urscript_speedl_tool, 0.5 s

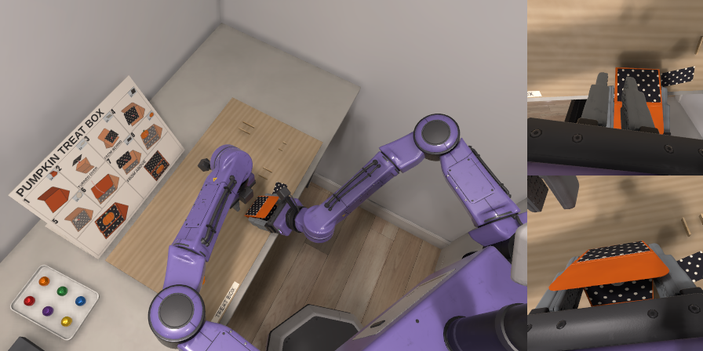R 74 1003 414, -63 65 43, 53 -4 84, 77. L 6 941 408, 10 100 0, 65 -6 76, 20. Base. Camera 1074, 7 88 46, 100 -8 0

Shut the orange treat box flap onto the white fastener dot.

speedl(in_tool([-0.065, 0.182, -0.089, -0.02, -0.05, -0.20]), a=5) # right
rq_move(62) # right
speedl(in_tool([-0.033, 0.029, 0.026, -0.17, 0.34, 0.59]), a=5) # left
rq_move(205) # left
set_base([0.000, 0.000, 0.000])
